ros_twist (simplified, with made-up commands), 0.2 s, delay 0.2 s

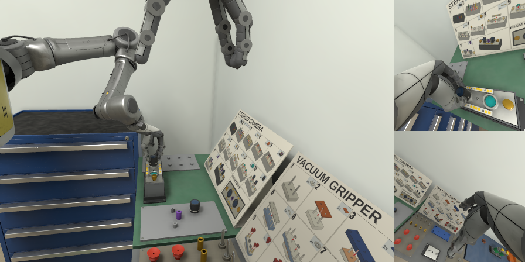R 569 -337 498, 0 0 -100, 100 0 0, 104, tips 9 -10 133, 25 112 135, 7 113 135, -11 113 131. L 528 191 109, 0 0 -100, -77 -64 0, 24, tips 15 -30 134, 25 -69 135, 6 -70 135, -12 -46 60. Base. Camera 516 -672 509, 19 93 -32, 98 -18 4

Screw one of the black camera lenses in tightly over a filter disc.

right_twist: {linear: {x: 0.002, y: 0.002, z: 0.000}, angular: {x: 0.00, y: 0.00, z: 0.00}}
right_gripper: {position: 0.104}
right_thumb: {thumb_x: 0.000, thumb_y: 0.000, thumb_z: 0.000}
right_index: {index_x: 0.000, index_y: 0.000, index_z: 0.000}
right_middle: {middle_x: 0.000, middle_y: 0.000, middle_z: 0.000}
right_ring: {ring_x: 0.000, ring_y: 0.000, ring_z: 0.000}
left_twist: {linear: {x: 0.000, y: 0.002, z: 0.005}, angular: {x: -0.02, y: -0.02, z: -1.36}}
left_gripper: {position: 0.009}
left_thumb: {thumb_x: -0.005, thumb_y: 0.006, thumb_z: 0.005}
left_index: {index_x: 0.000, index_y: 0.000, index_z: 0.000}
left_middle: {middle_x: -0.003, middle_y: -0.005, middle_z: 0.004}
left_ring: {ring_x: 0.000, ring_y: 0.000, ring_z: 0.000}
cmd_vel: {linear: {x: 0.000, y: 0.000}, angular: {z: 0.00}}
